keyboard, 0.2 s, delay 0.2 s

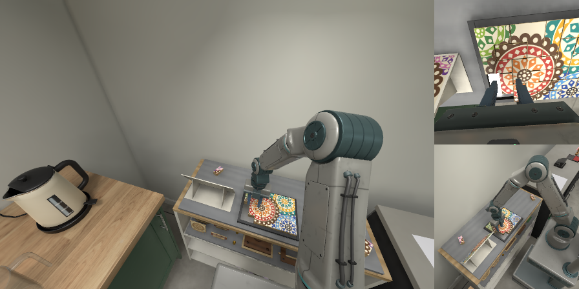R 174 685 414, -4 99 -13, 95 0 -31, 36. Base. Camera 1556, 0 62 78, 100 0 0

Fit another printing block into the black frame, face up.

> d47 r6 s18 e14 l2 z35
